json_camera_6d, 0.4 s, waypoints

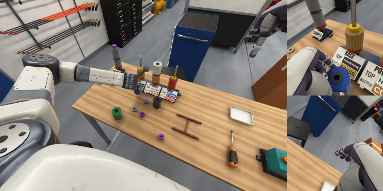R 361 -170 383, 0 63 78, 43 -70 57, 96, tips 15 -12 123, 21 106 124, 4 106 125, -13 107 122, -28 104 102. L -41 -64 747, 34 40 85, 55 65 -53, 32, tips 15 -13 124, 15 -77 125, 7 -44 66, -10 -40 59, -21 -40 53. Base. Head 25 51. Camera 645, 0 -63 -78
{"right": {"position": [0.361, -0.170, 0.383], "rotation": [-0.904, -0.331, 0.270, 0.427, -0.702, 0.570], "gripper": 0.096, "thumb": [0.015, -0.012, 0.123], "index": [0.021, 0.106, 0.124], "middle": [0.004, 0.106, 0.125], "ring": [-0.013, 0.107, 0.122], "little": [-0.028, 0.104, 0.102]}, "left": {"position": [-0.041, -0.064, 0.747], "rotation": [0.765, -0.643, 0.000, 0.547, 0.651, -0.526], "gripper": 0.032, "thumb": [0.015, -0.013, 0.124], "index": [0.015, -0.077, 0.125], "middle": [0.007, -0.044, 0.066], "ring": [-0.010, -0.040, 0.059], "little": [-0.021, -0.040, 0.053]}, "base": [0.000, 0.000, 0.000], "head": [0.441, 0.888]}

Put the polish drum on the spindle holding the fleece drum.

{"right": {"position": [0.361, -0.170, 0.383], "rotation": [-0.904, -0.332, 0.270, 0.428, -0.701, 0.570], "gripper": 0.096, "thumb": [0.015, -0.012, 0.123], "index": [0.021, 0.106, 0.124], "middle": [0.004, 0.106, 0.125], "ring": [-0.013, 0.107, 0.122], "little": [-0.028, 0.104, 0.102]}, "left": {"position": [0.025, -0.118, 0.695], "rotation": [0.810, -0.585, -0.048, 0.464, 0.688, -0.557], "gripper": 0.017, "thumb": [0.016, -0.033, 0.121], "index": [0.017, -0.058, 0.122], "middle": [0.007, -0.044, 0.063], "ring": [-0.010, -0.041, 0.057], "little": [-0.021, -0.041, 0.051]}, "base": [0.000, 0.000, 0.000], "head": [0.441, 0.888]}
